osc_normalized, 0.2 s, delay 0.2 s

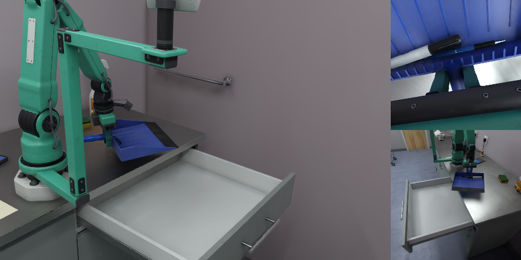R 265 43 198, 10 2 -100, -37 -93 -5, 22. Camera -476 -976 758, 71 59 -38, 65 -76 5

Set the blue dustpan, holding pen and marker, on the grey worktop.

[-0.030, 0.051, -0.095, -0.020, 0.044, 0.007, 1.00]
